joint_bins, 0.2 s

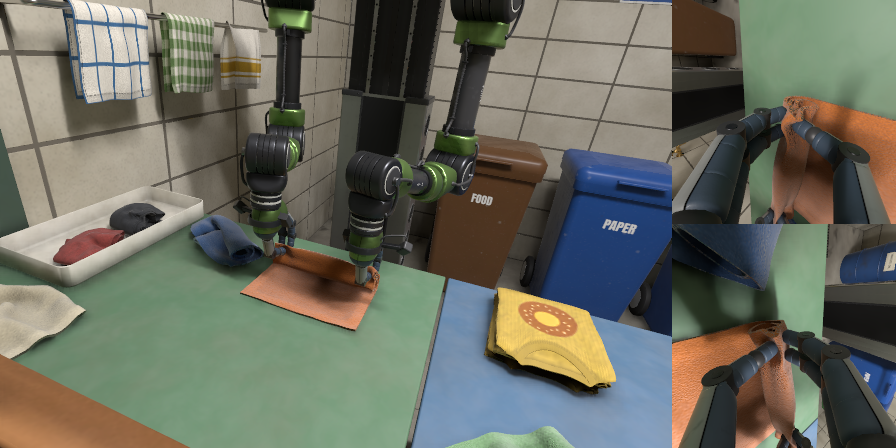R joints -22 -3 110 -2 -102 -158, 339 -87 858, -58 0 -82, -82 1 58, 5, tips 0 -16 145, 12 6 148, -12 7 147. L joints -18 -5 111 -1 -101 -163, 338 116 856, -58 0 -82, 82 0 -58, 5, tips 0 18 145, 12 -5 146, -12 -4 148. Torso joints 656. Base. Camera 1011 264 1273, -86 -29 -43, -36 93 8

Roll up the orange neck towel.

134 143 102 139 113 124 0 128 128 128 128 128 128 128 128 128 133 144 101 136 111 125 1 128 128 128 128 128 128 128 128 128 128 128 128 128
